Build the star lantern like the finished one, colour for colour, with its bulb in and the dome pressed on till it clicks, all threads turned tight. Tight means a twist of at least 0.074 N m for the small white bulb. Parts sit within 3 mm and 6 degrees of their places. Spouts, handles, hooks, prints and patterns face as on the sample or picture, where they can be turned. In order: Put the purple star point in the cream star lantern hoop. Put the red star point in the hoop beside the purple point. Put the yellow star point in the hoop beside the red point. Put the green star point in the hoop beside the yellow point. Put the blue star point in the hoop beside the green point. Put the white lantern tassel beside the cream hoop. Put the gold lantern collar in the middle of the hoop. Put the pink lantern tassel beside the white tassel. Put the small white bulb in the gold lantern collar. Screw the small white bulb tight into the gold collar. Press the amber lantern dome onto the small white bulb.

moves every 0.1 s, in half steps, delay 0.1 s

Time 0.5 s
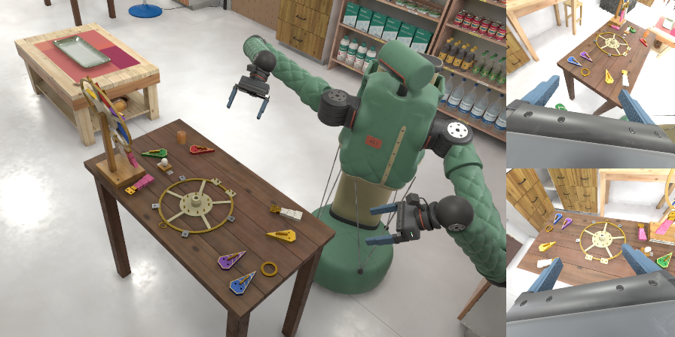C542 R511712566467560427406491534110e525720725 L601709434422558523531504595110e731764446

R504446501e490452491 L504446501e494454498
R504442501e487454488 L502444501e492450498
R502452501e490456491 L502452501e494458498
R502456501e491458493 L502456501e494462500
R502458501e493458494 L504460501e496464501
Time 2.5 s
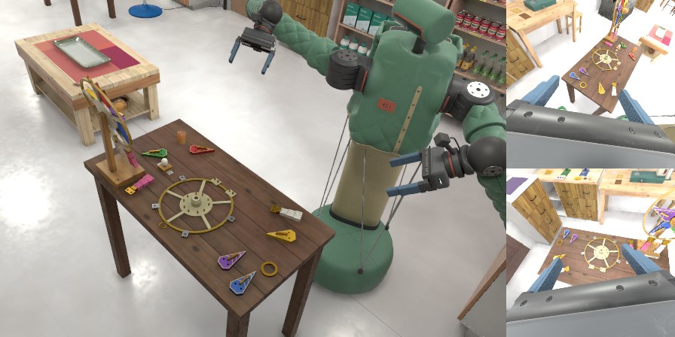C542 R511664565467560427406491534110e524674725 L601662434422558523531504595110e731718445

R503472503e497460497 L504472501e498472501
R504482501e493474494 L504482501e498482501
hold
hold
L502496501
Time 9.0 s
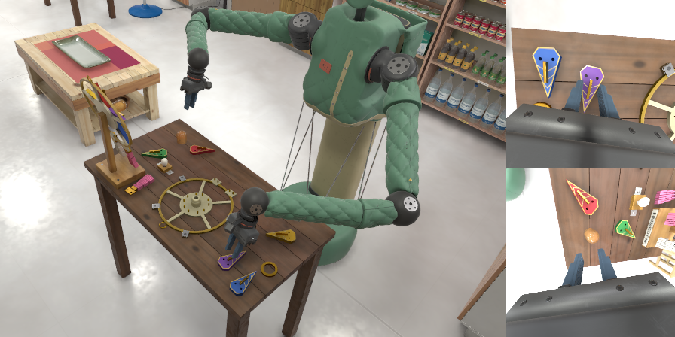C542 R455750615484598486455481413028e456703749 L508777453472594479442500581028e649738481

R532560451514464494500
R534560451514464494500
R534558453512464493500
R533558455512464493500
R533556457511464491500
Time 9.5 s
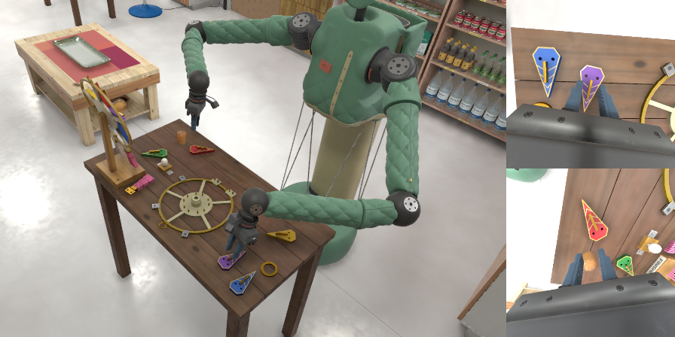C542 R463766603494600495485494401028e451715731 L508777453472594480442500581028e649738481

R529554464508468492500
R522546473506474493500
R514534485505484495500
R508518494
R502508501500498500500
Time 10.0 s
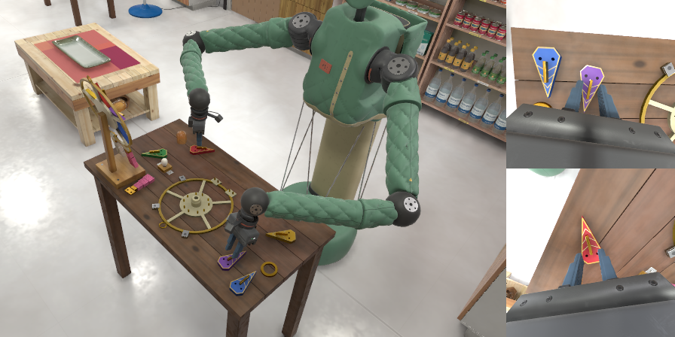C542 R467778597500600500504500400028e450721722 L508777453472594480442500581028e649738481

hold
R502498501
hold
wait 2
R504496501
R506494502 L504494501
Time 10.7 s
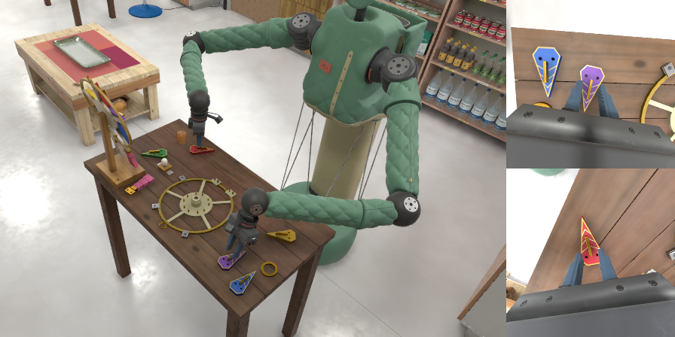C542 R467778597500600500505500400028e451721722 L508777453472594480442500581028e649738481

R504494501
hold
R502496501
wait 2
L501502502
L501510502
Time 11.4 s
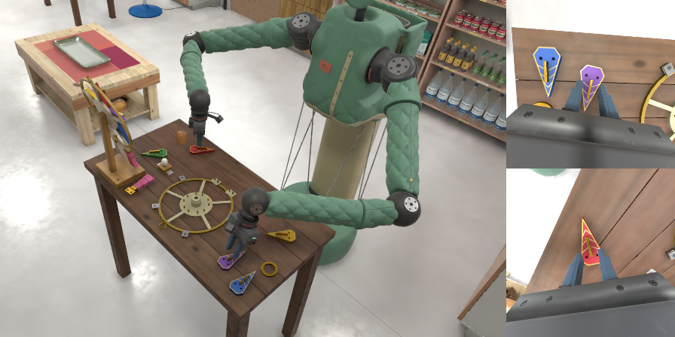C542 R467778597500600500505500400028e451721722 L508777454472594480442500581028e649738481

L501518502
L501524502502498501500
L501524502
L502522501
L502514501
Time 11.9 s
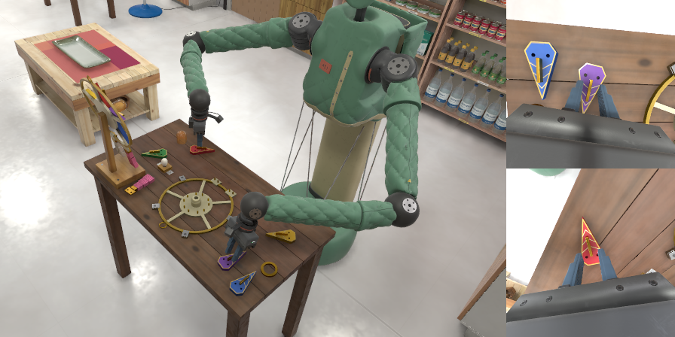C542 R467778597500600500505500400028e451721722 L508784454472594480441499581028e649741482

L504508501
hold
hold
L502498501500500500472
hold
hold
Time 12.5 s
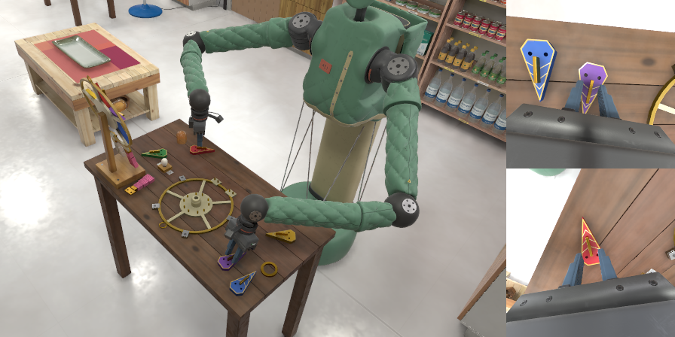C542 R467778597500600500505500400028e451721722 L508785454472594480441500581018e649741483

hold
L502496501
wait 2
L502492501
L502486501500502500500
L501472504499506502500
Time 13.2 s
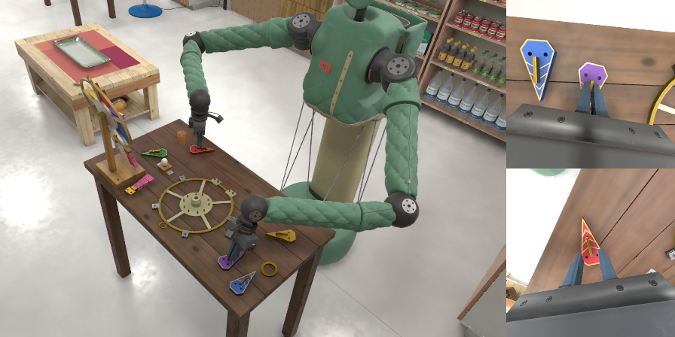C542 R467778597500600500505500400028e451721722 L508784454472594480441500581004e649741483

L498460508499510502500
L491456516500518500500
L485460525500528500500
L480476534500536500500
L477488537500540500500
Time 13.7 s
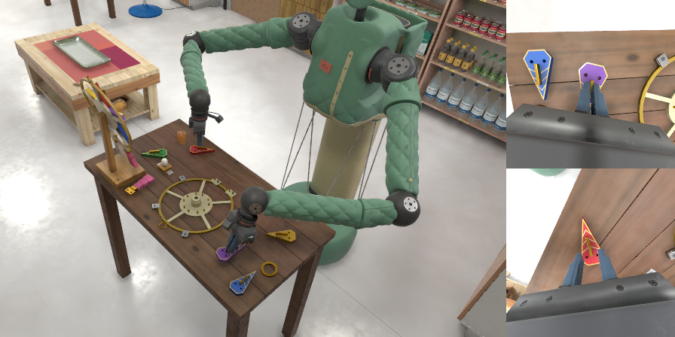C542 R467778597500600500505500400028e451721722 L505776458469594485455500589004e648737481

L477494539500540500500
L476494541500540500500
L478496542502540501500
L478496544501540502500
L478498542499540502500
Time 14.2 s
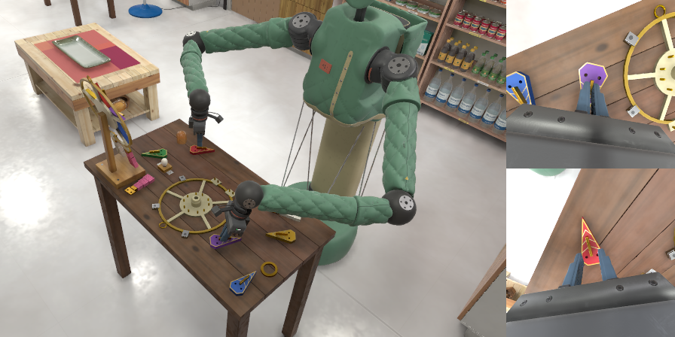C542 R467778597500600500505500400028e451721722 L499775468466594497490499599004e643737481

L478498542500540500500
L478496542500540500500
L479496540500540500500
L478496542500540500500
L479496540500538500500e457508513
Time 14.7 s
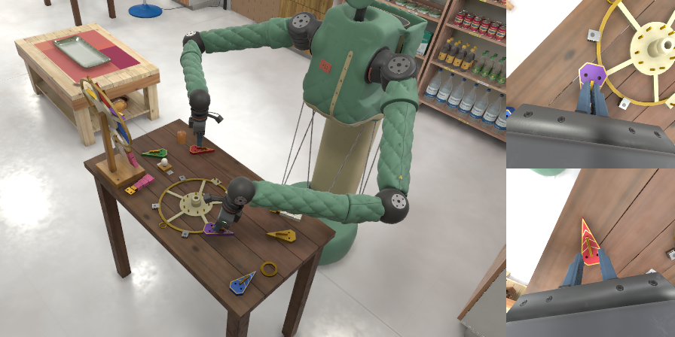C542 R467778597500600500505500400028e451721722 L492775480467594510529500596004e636736482

L481496540500540500500
L481498540502540501500
L481496540502540501500
L480496542499540502500
L481496540499538502500
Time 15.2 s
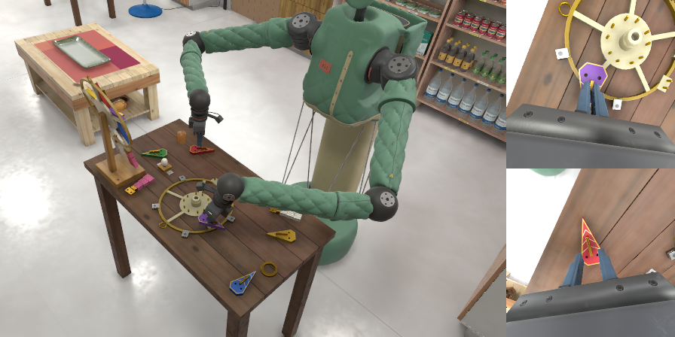C542 R467778597500600500505500400028e451721722 L486775491473594522561500579004e627736484

L481496540500540500500
L481498538500540500500
L484502535500538500500
L488506530500532500500
L492508523500528500500
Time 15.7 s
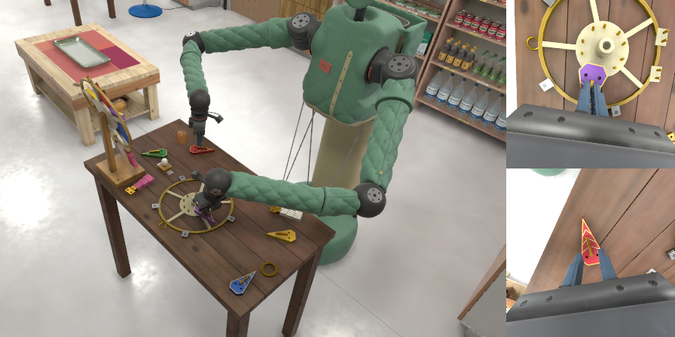C542 R467778597500600500505500400028e450721722 L481776499480594529582500557004e618735487

L494508513500518500500
L498506506500508500500
hold
hold
hold
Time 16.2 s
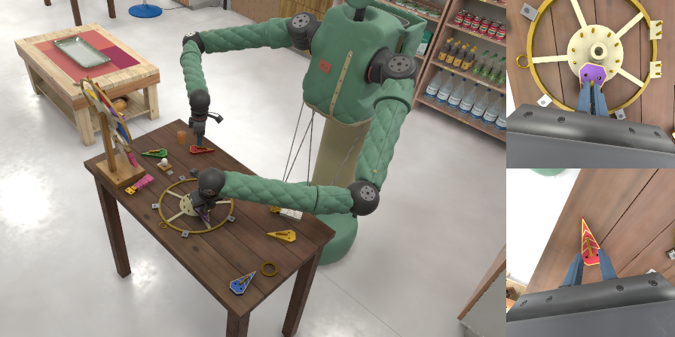C542 R467778597500600500505500400028e450721722 L480778502484594531588500547004e615735488

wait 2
R501504502 L504500501499502502500
R499510502
R499518502 L504504499
R502522501 L502506499
R504524501 L502510499
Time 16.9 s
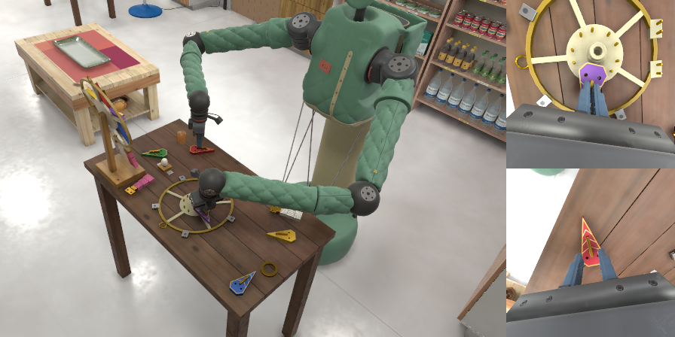C542 R467782597500600500504500400028e451722723 L480779502484594531589500546004e616736488

R504520501 L502512501
R502514501 L502512501
R502508499500500500472 L502510501
L502506501
L504504501
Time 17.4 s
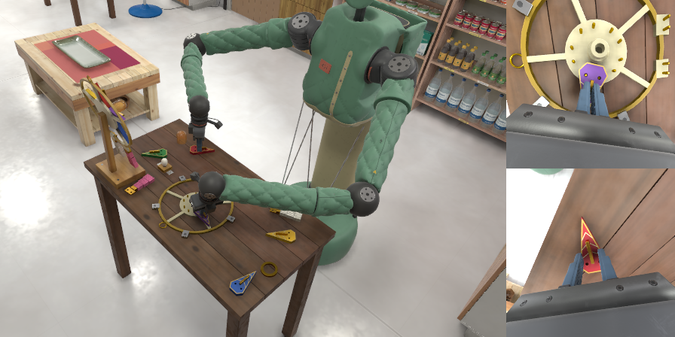C542 R467786597500600500504500400028e451724723 L480782502484594531589500546004e616737489

L504502501
hold
hold
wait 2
R502492501 L502500501502500501517
R502484499 L502498501
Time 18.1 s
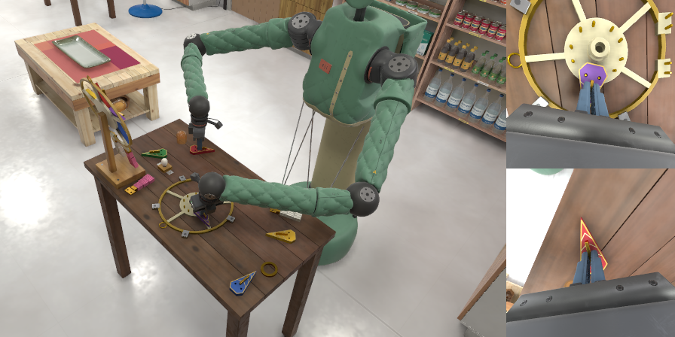C542 R467785597500600500505500400004e451724723 L480783502484594531589500546004e616737489

R501468496499504502500 L502496501
R501450490497510503500 L504488499
R500436477494520507500e490486476 L511472497498496501500
R499432465492528508500 L521460493493492502500
R498436454489534509500 L541458488485484502500
